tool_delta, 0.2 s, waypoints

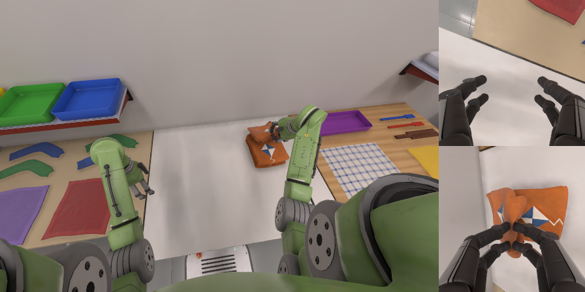R 271 598 491, -10 87 48, 17 49 -85, 0, tips 19 -8 144, 18 8 144, -18 7 144, -18 -9 144. L -315 648 259, 5 100 1, -47 1 88, 86, tips 18 51 146, 18 -51 146, -18 -51 147, -18 50 147. Base. Head -8 55. Camera 1608, 0 82 57, 100 0 0

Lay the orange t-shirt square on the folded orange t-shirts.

R500511502501500500499t499522487i500469481m500470480r500532479 L500500500500500500501t500500500i500500500m500500500r500500500 B500500500
